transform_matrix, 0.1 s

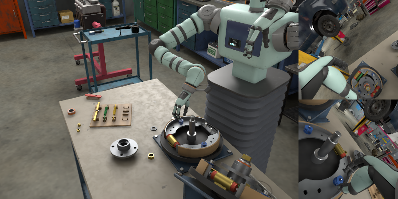R 403 -51 108, 1 0 -100, 100 0 1, 28, tips 12 19 105, 20 59 105, 6 60 105. L 444 280 528, 0 0 -100, -100 0 0, 81, tips 13 10 103, 18 -89 104, 3 -90 105. Base. Camera 1151 668 814, -53 -68 -51, -77 63 -3
right matrix: -0.002 1.000 0.008 0.403 1.000 0.002 -0.005 -0.051 -0.005 0.008 -1.000 0.108; gripper: 0.028; thumb: 0.012 0.019 0.105; index: 0.020 0.059 0.105; middle: 0.006 0.060 0.105
left matrix: -0.001 -1.000 -0.001 0.444 -1.000 0.001 0.004 0.280 -0.004 0.001 -1.000 0.528; gripper: 0.081; thumb: 0.013 0.010 0.103; index: 0.018 -0.089 0.104; middle: 0.003 -0.090 0.105
base: 0.000 0.000 0.000

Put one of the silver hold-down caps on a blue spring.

right matrix: -0.002 1.000 0.007 0.403 1.000 0.003 -0.006 -0.051 -0.006 0.007 -1.000 0.109; gripper: 0.029; thumb: 0.012 0.018 0.105; index: 0.020 0.060 0.106
left matrix: -0.001 -1.000 -0.002 0.444 -1.000 0.001 0.005 0.280 -0.005 0.002 -1.000 0.528
